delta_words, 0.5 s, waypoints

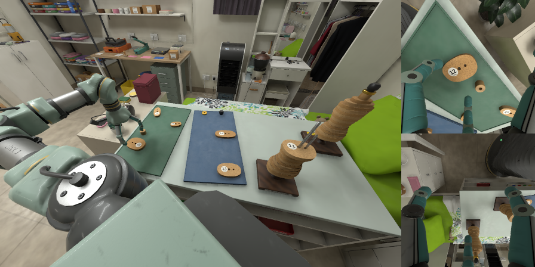R 570 109 -9, 0 100 0, -73 0 68, 142, tips 0 -82 147, 71 41 147, -71 41 147. L -353 463 461, 2 100 -1, -91 2 40, 139, tips 0 112 126, 52 -30 147, -52 -30 147. Base. Head 43 45. Camera 541, 0 71 71, 100 0 0

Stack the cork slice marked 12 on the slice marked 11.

R right 0 tipaway 0 L left 9 down 9 tipaway 0 close 1t500500500i500500500m500500500
